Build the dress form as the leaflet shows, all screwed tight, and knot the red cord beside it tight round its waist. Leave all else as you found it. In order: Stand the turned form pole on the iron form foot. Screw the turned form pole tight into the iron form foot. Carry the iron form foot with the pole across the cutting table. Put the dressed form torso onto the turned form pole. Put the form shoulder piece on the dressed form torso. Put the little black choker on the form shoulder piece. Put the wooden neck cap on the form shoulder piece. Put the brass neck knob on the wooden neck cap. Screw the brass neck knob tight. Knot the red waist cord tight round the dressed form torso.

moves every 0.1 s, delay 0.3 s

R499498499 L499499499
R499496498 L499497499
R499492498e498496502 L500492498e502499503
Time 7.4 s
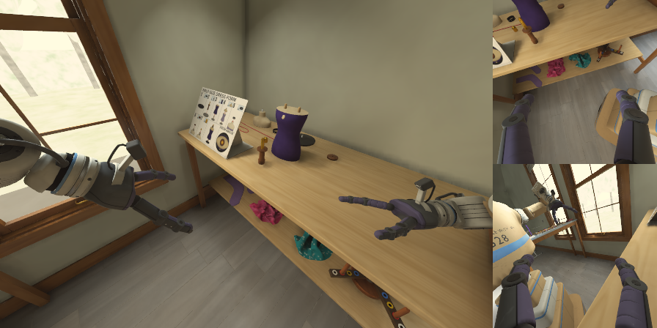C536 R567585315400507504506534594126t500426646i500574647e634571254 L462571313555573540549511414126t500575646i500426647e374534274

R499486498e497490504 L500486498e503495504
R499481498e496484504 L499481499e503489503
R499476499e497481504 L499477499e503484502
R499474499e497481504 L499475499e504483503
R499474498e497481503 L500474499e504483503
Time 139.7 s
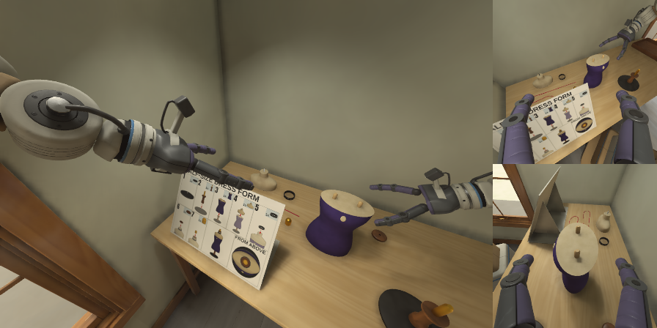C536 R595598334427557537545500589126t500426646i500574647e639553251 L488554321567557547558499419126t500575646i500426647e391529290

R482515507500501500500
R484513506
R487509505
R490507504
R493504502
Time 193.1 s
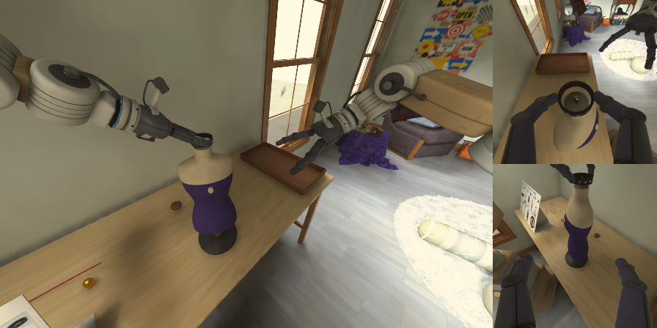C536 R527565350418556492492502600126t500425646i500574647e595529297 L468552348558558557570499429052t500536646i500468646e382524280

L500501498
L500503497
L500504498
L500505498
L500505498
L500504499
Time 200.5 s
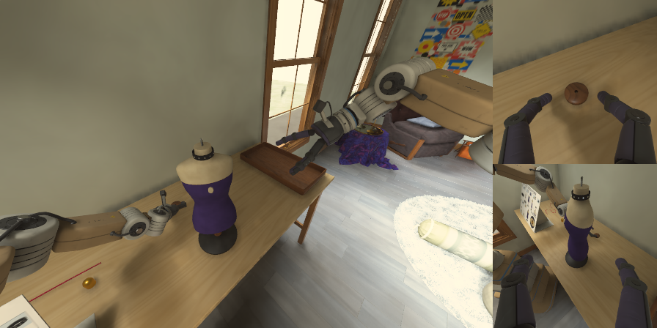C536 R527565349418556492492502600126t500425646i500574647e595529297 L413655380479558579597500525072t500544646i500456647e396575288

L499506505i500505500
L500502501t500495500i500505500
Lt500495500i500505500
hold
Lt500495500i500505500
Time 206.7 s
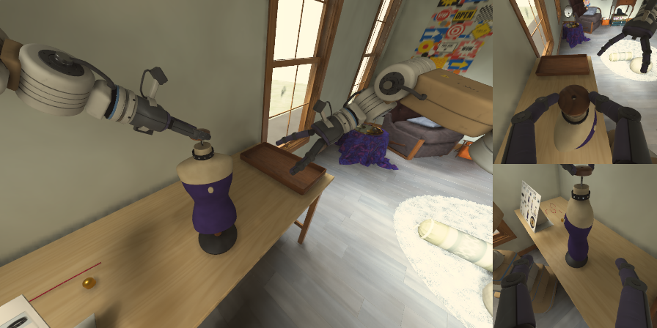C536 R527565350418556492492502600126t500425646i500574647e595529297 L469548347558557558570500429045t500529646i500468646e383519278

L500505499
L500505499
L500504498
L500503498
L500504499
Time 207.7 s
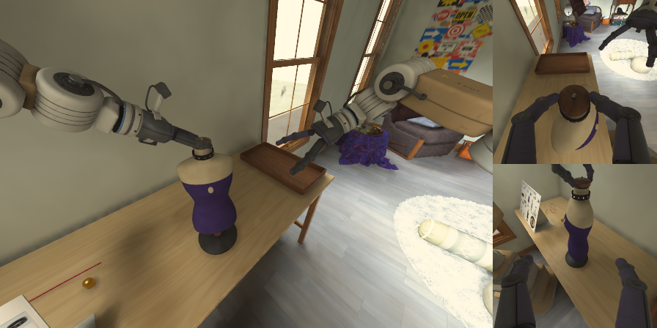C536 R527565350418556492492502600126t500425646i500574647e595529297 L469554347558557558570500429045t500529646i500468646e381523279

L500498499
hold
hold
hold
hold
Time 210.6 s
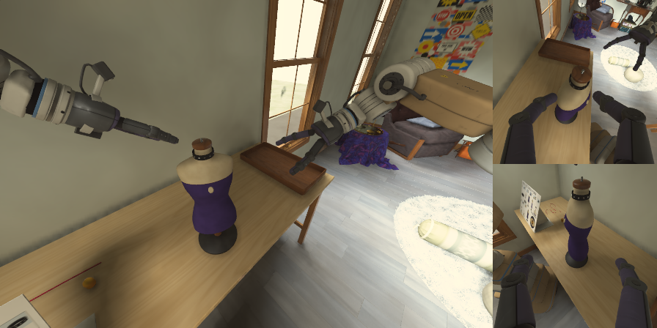C536 R527565350418556492492502600126t500425646i500574647e595529298 L450547335555564554581475446057t500537646i500464647e371522266

L475531492479478491500
L476531492479477492500
L477531492480477492500e496508495
L477531492481477493500e495509494
L477530492481476493500e496510496
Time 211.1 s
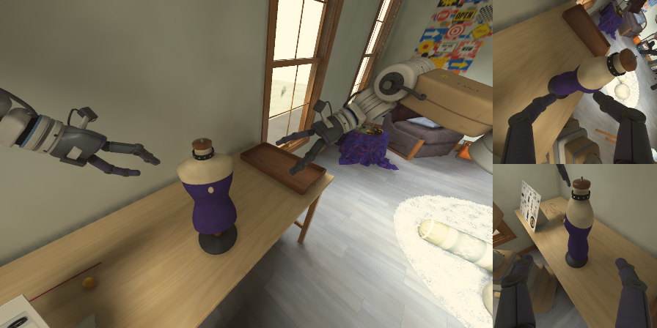C536 R527565350418556492492502600126t500425646i500574647e595529298 L435565331549575545584446498057t500537646i500463647e366530261

L477530492481475493500e497510497
L477530492482475494500e498507497
L476531491483474495500
L477530491484474496500
L477530491484474496500
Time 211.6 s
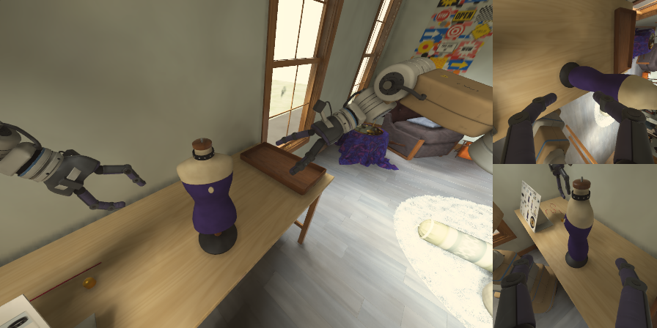C536 R527565350418556492492502600126t500425646i500574647e595529298 L422583327543583536563444554057t500537646i500463647e363535257

L477529491484473496500
L477529489484472497500
L476530489485472499500
L476529489486472500500
L476529488487472500500
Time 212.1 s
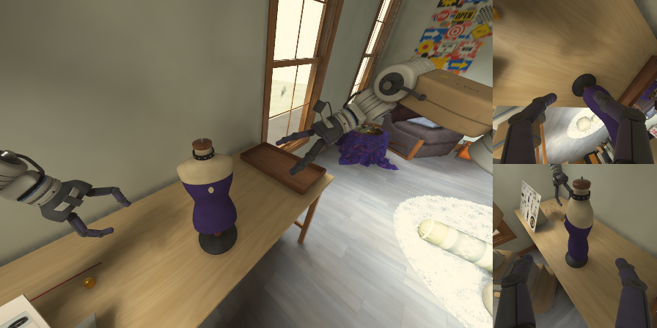C536 R527565350418556492492502600126t500425646i500574647e595529298 L408601322535590527521464591057t500537646i500463647e361540254

L476529488488472501500
L475529488488471502500
L475529487488470503500
L475530486488470505500
L474530485490471506500
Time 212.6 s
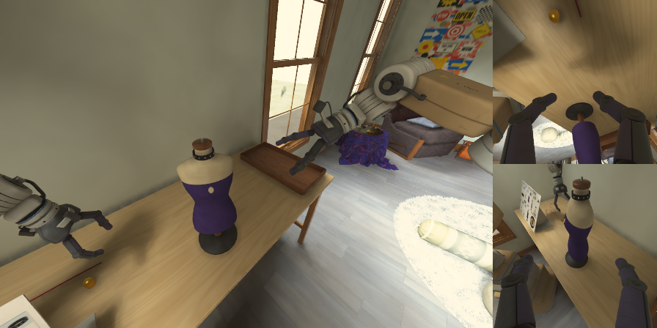C536 R527565350418556492492502600126t500425646i500574647e595529298 L394619316524595518468490594057t500537646i500463647e360545253

L474529485491471506500
L476527486492473507500
L478524487493475507500
L484517491496482505500e503502508
L491510494498489504500
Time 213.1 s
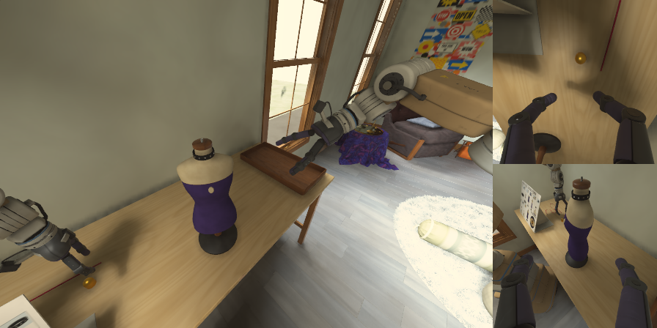C536 R527565350418556492492502600126t500425646i500574647e595529298 L379636309509599507422503563057t500537646i500463647e361549254

L496503496499495502500
hold
hold
L501498499500500501500
hold
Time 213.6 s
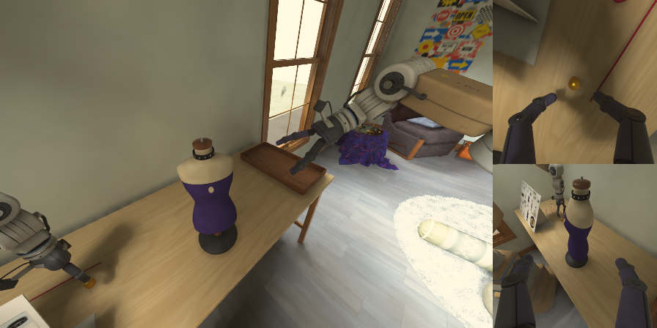C536 R527565350418556492492502600126t500425646i500574647e595529297 L370645304500600500407500537057t500537646i500463647e362550257

hold
hold
hold
L502498499
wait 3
L501503499t500495500i500505500
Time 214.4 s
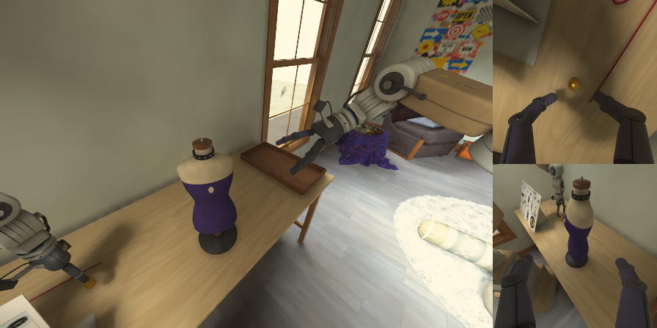C536 R527565350418556492492502600126t500425646i500574647e595529298 L370645304499600500407499537057t500537646i500463647e362550257

L502509499
L502516499t500495500i500505500
L501522498500500499500t500495500i500505500
L501523498t500494500i500505500
L502520499t500494500i500505500
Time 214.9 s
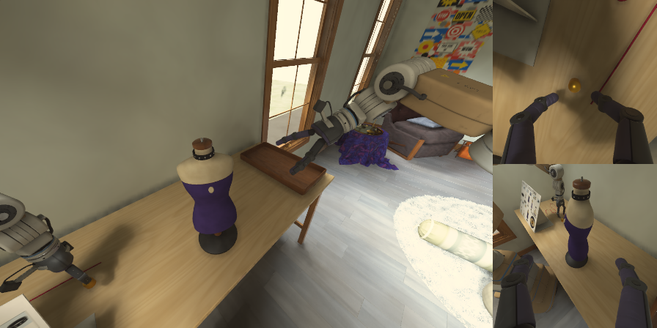C536 R527565350418556492492502600126t500425646i500574647e595529298 L371648304499600500407499537050t500533646i500467647e362551258

L502514499t500494500i500505500
L501508498t500494500i500505500
L501503499t500494500i500505500
Lt500494500i500505500
L501498499t500494500i500505500
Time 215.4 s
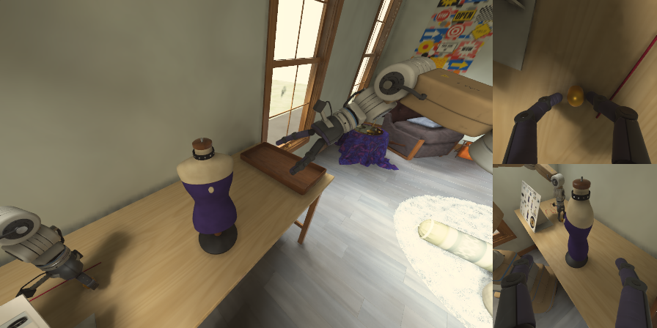C536 R527565350418557492492502600126t500425646i500574647e595529297 L371660304500600500407501537035t500525646i500473647e364556261

Lt500494500i500505500
Lt500499500i500501500
Lt500494497i500510496
Lt500488494i500519492
Lt500483492i500525489
Lt500484493
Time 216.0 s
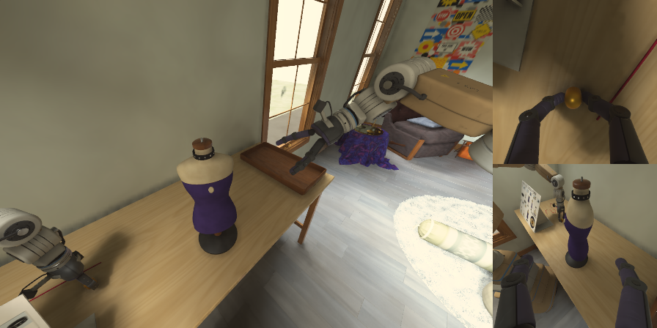C536 R527565350418556492492502600126t500425646i500574647e595529298 L371660304500600500407500537023t500518647i500478647e364557261

Li500523491
L501497499t500485494
L501493499
L501487499
L502477500501499500500
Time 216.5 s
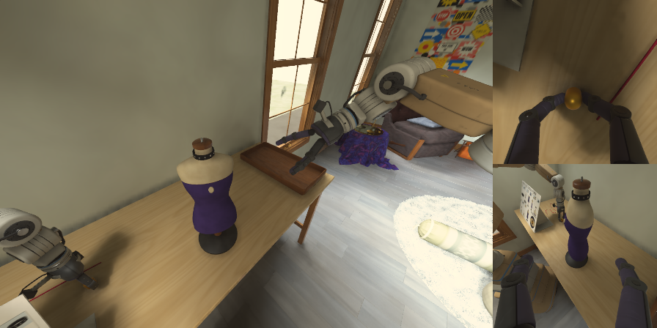C536 R527565350418556492492502600126t500425646i500574647e595529298 L371660304500600500407500537020t500516645i500480646e364557261

L505467503502498500500
L511460508504495499500
L518457513506492498500
L525456519508488496500
L530457523510485495500
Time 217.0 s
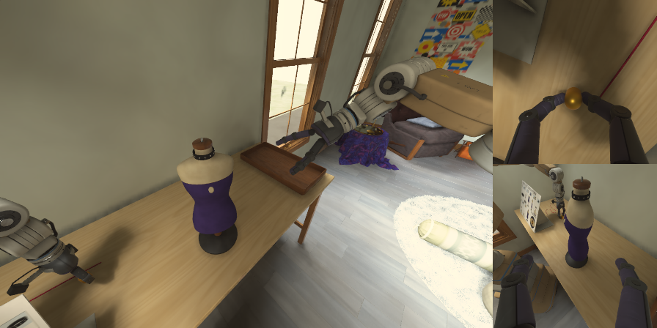C536 R527565350418556492492502600126t500425646i500574647e595529298 L372649305501600503406500534020t500516645i500480646e363553258

L533459525511483494500
L535461526511483494500
Re497499501 L536460526512482493500e505488511
L537459524512482492500
L537459523511483493500
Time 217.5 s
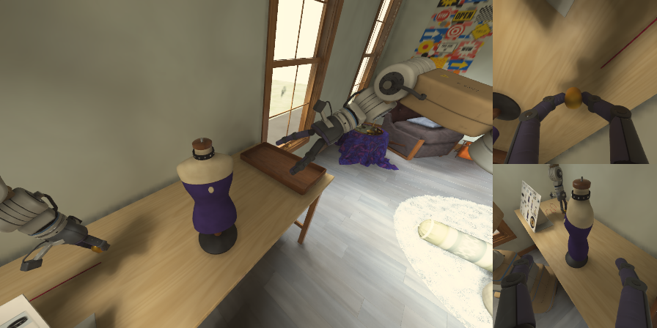C536 R527565350418556492492502600126t500425646i500574647e595529298 L387626318505598522400503509020t500516645i500480646e361547255

L536460521510484494500
L534461519510485495500e514479522
L530465515509488496500e516473520
L522473510507491498500e514475515
L515482505504494499500e511482511
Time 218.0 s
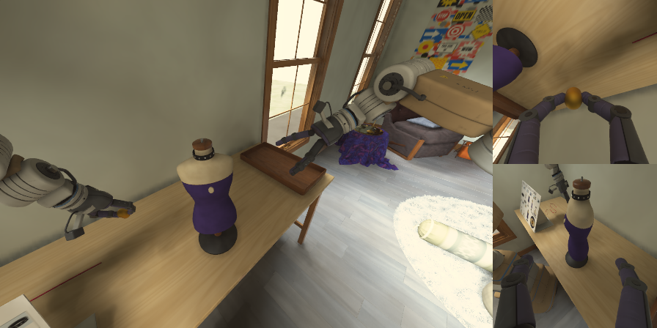C536 R527565350418556492492502600126t500425646i500574647e595529298 L407605332506590544404517479020t500516645i500480646e365541263

L507491502e506491506
hold
hold
hold
L501498499
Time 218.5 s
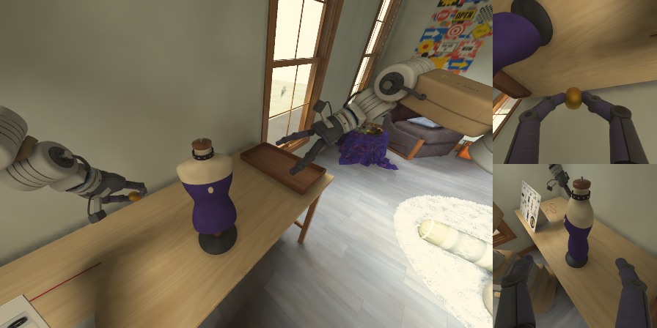C536 R527565350418556492492502600126t500425646i500574647e595529297 L415595337502586552407521469020t500516645i500480646e371530270

hold
R501497498 L501497498
R501494498e494495502 L501493498e500501502
R500489497e492490503 L501487499e500500503
R499483497e491484503 L500483499e500495504
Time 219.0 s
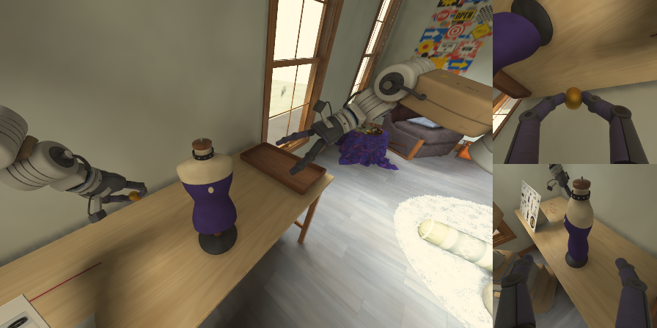C536 R527565350418556492492502600126t500425646i500574647e595529297 L415595337502586552407521469020t500516645i500480646e371530270

R500479497e491479503 L500479499e500490503
R501475497e490475502 L501474499501500500500e501486503
R500473497e489474501 L501472498e501485503
R500476497e492477501 L501476498e502486503
R500480497e493480501 L501479499e502486504
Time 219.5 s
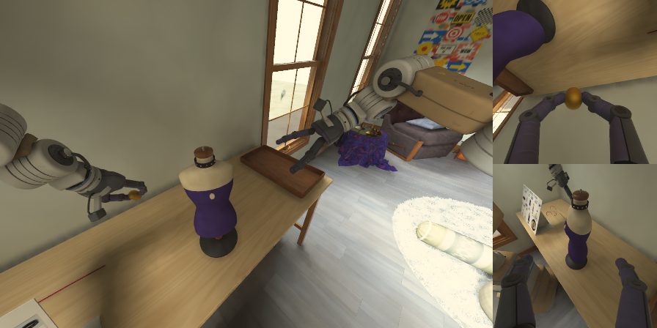C536 R527564350418556492492502600126t500425646i500574647e592530298 L415594337503586552407522469020t500516645i500480646e371535271

R500481497e494481502 L501480499e502485503
R500480497e495480501 L501479499e501483502
R501480497e495480501 L501479498e501482502
R501480496e495481501 L501479498e501482502
R500480496e495481501 L501480498e502482502
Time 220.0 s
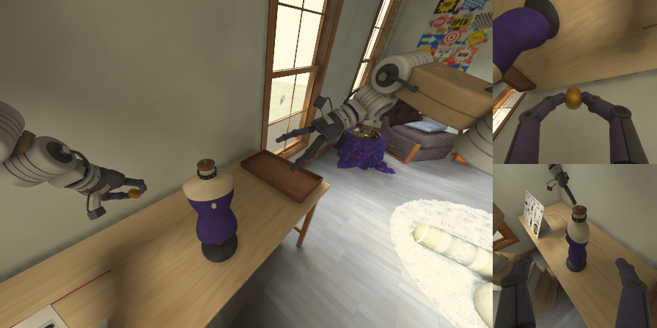C536 R527563351418556492492502600126t500425646i500574647e590528299 L415593338503585552407522469020t500516645i500480646e371538272

R500482497e495482501 L501481499e501482502
R500483497e496482501 L501481499e501483502
R500479497e496480501 L501478499e501480502
R501478496e496479501 L501478498e501480502
R501479496e496479501 L501478498e501480502
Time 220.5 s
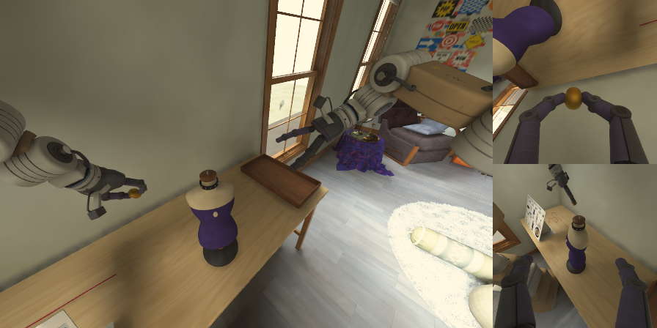C536 R527563351418557492492502600126t500425646i500574647e588528299 L415593338503585552407522469020t500516645i500480646e371538272

R500479496e496479501 L501477498e501479502
R500479496e496479501 L500477498e502479502
R501479497e496479501 L501478499e501479502
R501481497e497481501 L501480499e501480502
R500486496e498486502 L501485498e501484502
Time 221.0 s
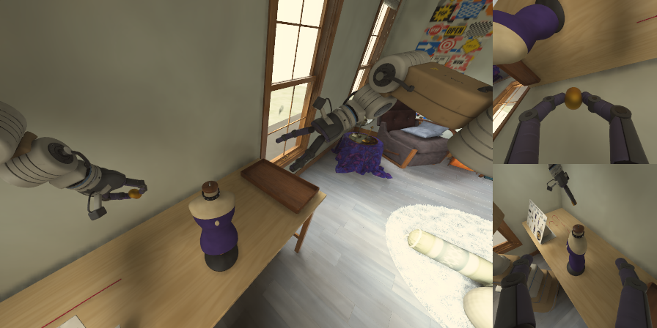C536 R527564351418556492492502600126t500425646i500574647e588528300 L415593338503585552407522469020t500516645i500480646e371538272

R500492496 L501491498
hold
hold
hold
hold
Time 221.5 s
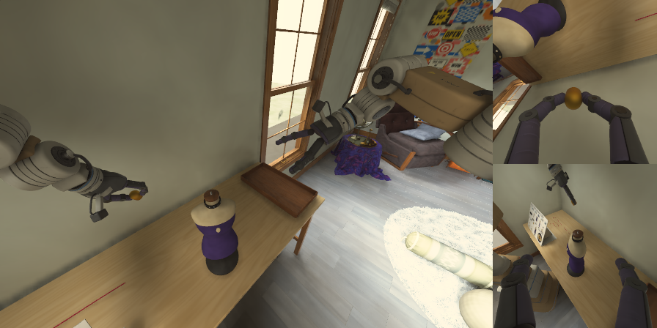C536 R527566351418557492492502600126t500425646i500574647e587528300 L415595338503585552407522469020t500516645i500480646e371538272

hold
B503496504
B508489513
B515481523
R504500499 B522472532
B528464541
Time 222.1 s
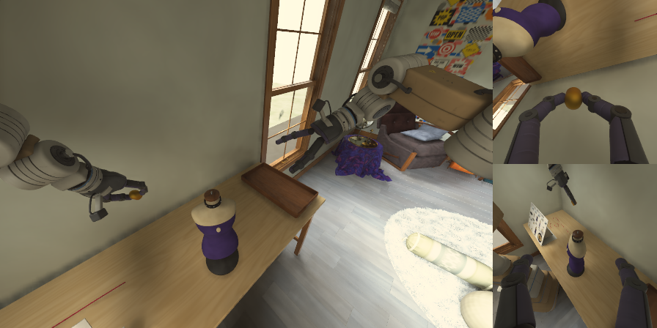C536 R527565351418557492492502600126t500425646i500574647e588528300 L415595338503585552407522469020t500516645i500480646e371538273

B533459548
B537454554
B539452557
L500498498 B540451558
B541450559
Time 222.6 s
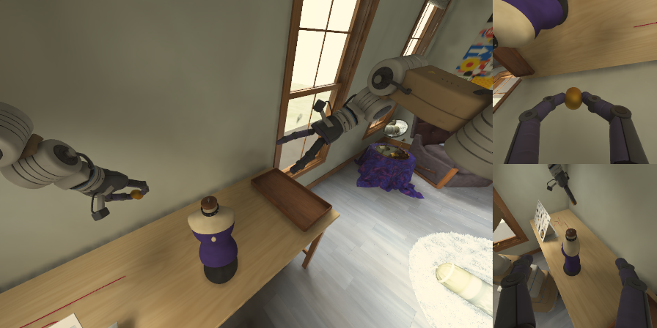C536 R527565351418556492492502600126t500425646i500574647e586528297 L415594339503585552407522469020t500516645i500480646e370538275

B539452556
B534457550
B531461546
B526468538
B520475529
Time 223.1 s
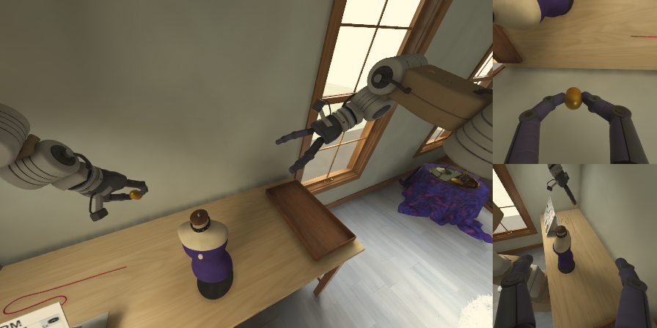C536 R527565351418556492492502600126t500425646i500574647e585528296 L415594338503585552407522469020t500516645i500480646e368538273

B513483520
B506493509
L498498497
hold
hold
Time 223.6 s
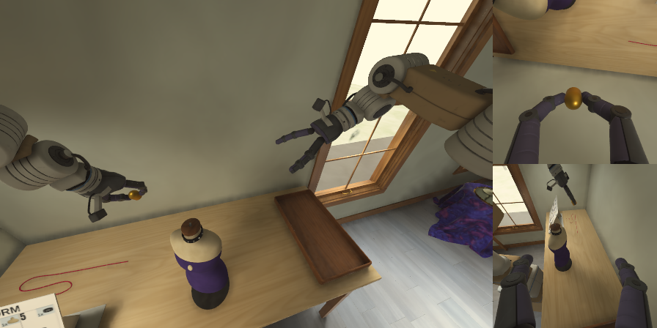C536 R527565351418556492492502600126t500425646i500574647e586528298 L415594337502585552407521469020t500516645i500480646e369538271

hold
hold
hold
hold
hold
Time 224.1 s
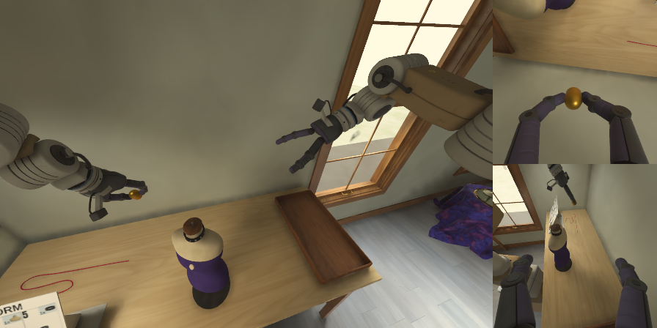C536 R527565351418556492492502600126t500425646i500574647e588528300 L415594338503585552407522469020t500516645i500480646e371538272

hold
R497504494503497501500 L504498497499499498500
R493511491507493501500e512513500 L509497496499498495500e500497501
R488520487512489502500e522522498 L515495494498496490500e499494499
R483528482516487504500 L520493491496495486500e500492497
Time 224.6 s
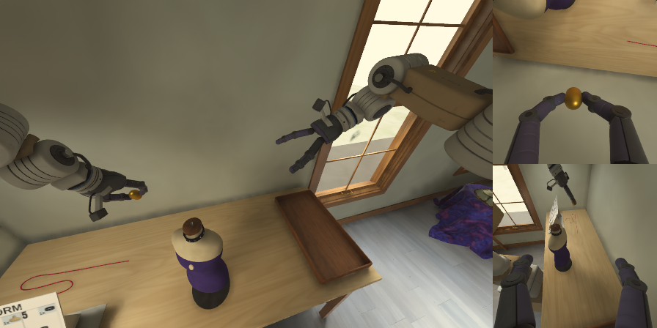C536 R527565351418556492491501600126t500425646i500574647e588528300 L415594338503585552408522469020t500516645i500480646e371538272

R479535477516487505500 L524493490494494485500e501490499
R476540475514490505500 L527493490493494485500e502491501
R474544473509495505500 L528492489493494486500e505492504
R473545470504501505500 L528491488491494488500
R474543468499508505500 L528491488490495490500
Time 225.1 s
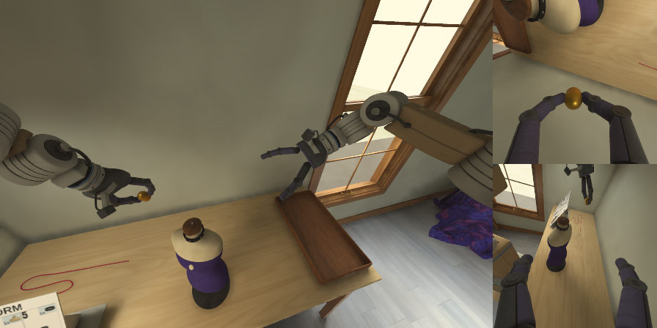C536 R517580343417554488471476593126t500425646i500574647e598542299 L425592335517587547418539458020t500516645i500480646e370534271

R474544466494513505500 L528491488490495492500e513487511
R474543466489517506500 L527491488490495494500e516484512
R473542466486520506500 L526492489489496496500e519486515
R471540470484521506500 L526493489488496499500e523484517
R470536477485518505500 L525493490488496501500e528480517
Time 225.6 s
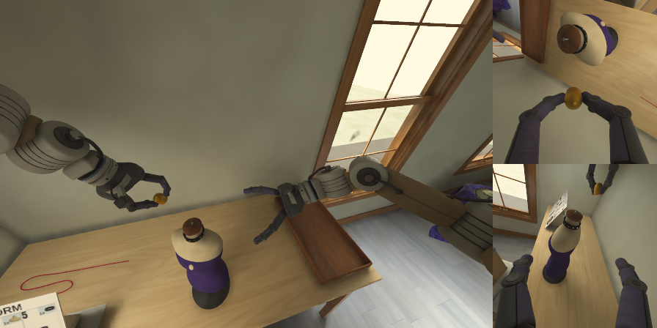C536 R502604327412547498483474595126t500425646i500574647e605570292 L440588329530589534432545443020t500516645i500480646e375529275

R471529486489513504500 L523492490488495504500e534476517
R470524494493508502500 L522493490488493507500e541473516
R471520499497504501500 L520494491489491510500e547470513
R472518502 L517495492490490513500e552470509
R473515503 L513498493491490512500e549477506
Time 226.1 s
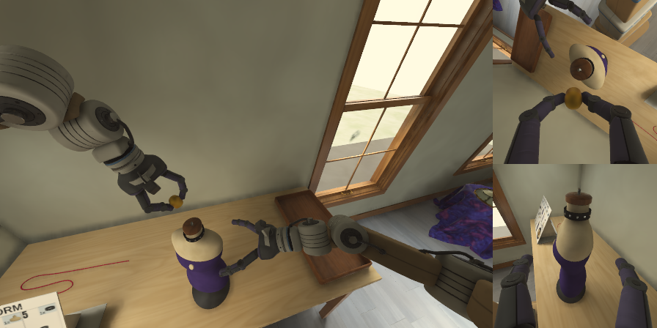C536 R486623316410541514515498599126t500425646i500574647e600593280 L454585323526595516437529428020t500516645i500480646e388518283

R474515503 L510501494493490511500e542485504
R477512503 L506504496495491508500e531492504
R484508501 L502507497497493504500e518499504
R489504500 L500507498499495502500
R495501500 L500505498
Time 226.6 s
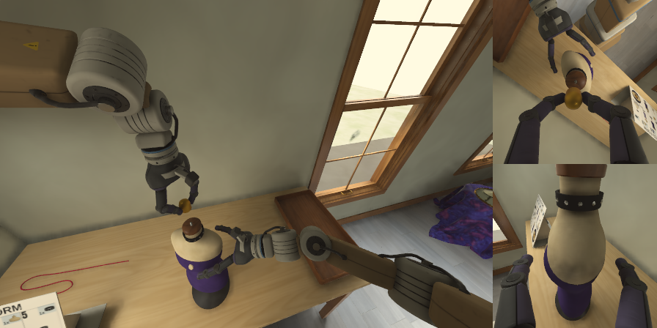C536 R470633318410540515517500599126t500425646i500574647e584599281 L460585320503600502449503414020t500516645i500480646e412504287

L500502498500499500500
hold
hold
hold
hold
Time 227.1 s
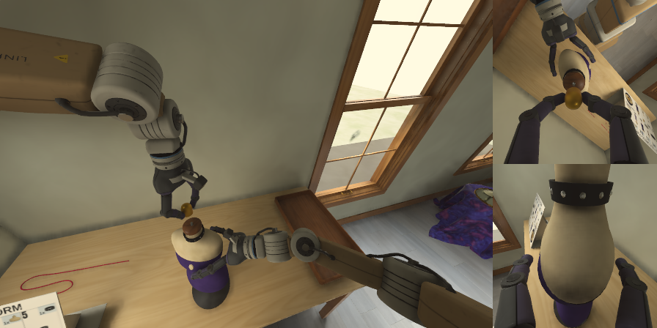C536 R467635318410540516517500599126t500425646i500574647e579600281 L461588320500600500455500411020t500516645i500480646e417505288

R500498499 L500499498
L499499498
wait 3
Rt500506500i500495500
hold
Rt500505500
Rt500504500i500496500
Rt500504500i500496500
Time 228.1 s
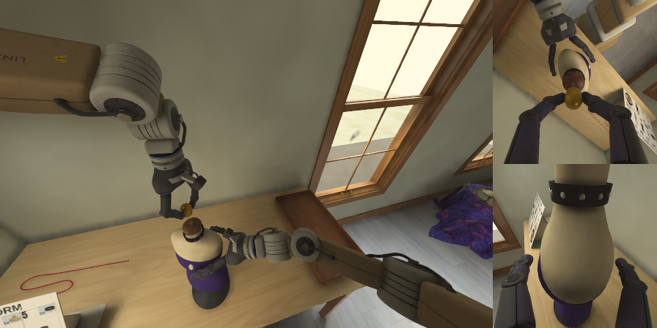C536 R467635319410540516517500599126t500426646i500573647e579600281 L460588320500600500455500411020t500516645i500480646e417505288

Ri500496500
Rt500503500i500496500
Rt500503500i500496500
Ri500496500
Rt500503500i500496500
Rt500498500i500496500
Ri500496500
Ri500496500
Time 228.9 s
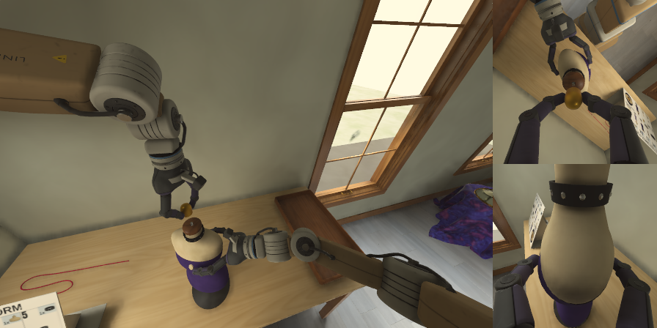C536 R467635319410540516517500599107t500437646i500561647e579600281 L460588320500600500455500411020t500516645i500480646e417505288

Ri500496500
Ri500496500
Ri500496500
Rt500503500i500499500
Rt500508501i500494501
Rt500513502i500485501
Rt500518502i500475500 L501502498
Rt500518501i500474499 L502507498501500500500
Rt500519501i500473498 L502512499
L501515499
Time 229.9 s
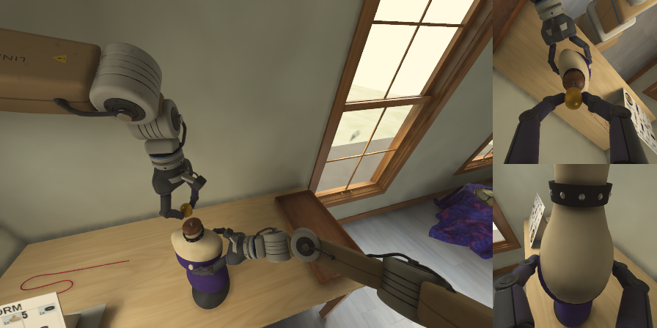C536 R467635319410540516517500599100t500438646i500554647e579600281 L460588320500600500455500411020t500516645i500480646e417505288

L501514498
L500510498
L500505498
hold
hold
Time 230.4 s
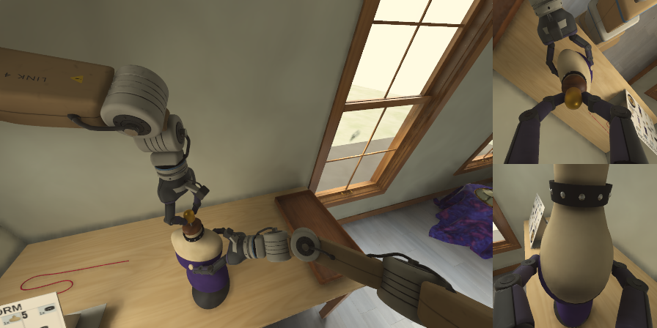C536 R467635319410540516517500599097t500439646i500553647e579600281 L461595320500600500455500411020t500516645i500480646e417509291

hold
L500500499
L500502499
L500504499
L500504498
L500504498
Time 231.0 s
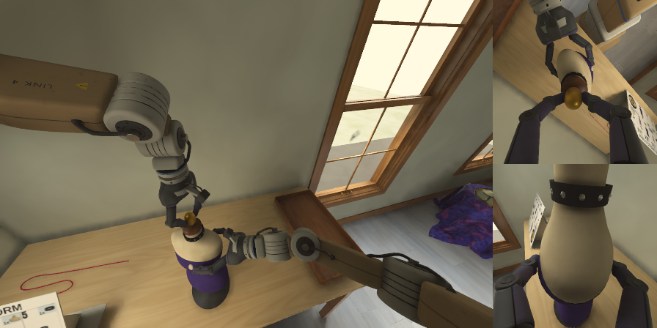C536 R467635319410540516517500599097t500439646i500553647e579600281 L461597320500600500455501411020t500516645i500480646e416510292

L500505498
L500503499
L500498499
hold
hold
